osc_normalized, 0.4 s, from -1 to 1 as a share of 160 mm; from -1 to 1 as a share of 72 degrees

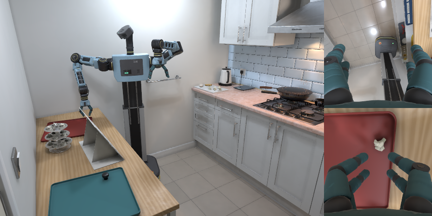R 111 -431 79, 0 -1 -100, -10 100 -1, 34, tips 18 -25 131, 19 25 131, -19 25 131, -19 -25 131. L 514 161 458, 0 0 -100, 0 -100 0, 112, tips 19 66 131, 19 -66 131, -19 -66 131, -19 66 131. Base. Camera 2049 -121 760, -93 18 -33, 20 98 -3

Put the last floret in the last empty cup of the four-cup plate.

[-0.001, -0.007, -0.004, 0.000, 0.000, 0.000, 0.40, 0.000, 0.000, 0.000, 0.000, 0.000, 0.000, 0.000, 0.000, 0.000, 0.000, 0.000, 0.000, 0.000, 0.000, 0.000, 0.000, 0.000, 0.000, -1.00, 0.000, 0.000, 0.000, 0.000, 0.000, 0.000, 0.000, 0.000, 0.000, 0.000, 0.000, 0.000, 0.000, 0.000, 0.000]
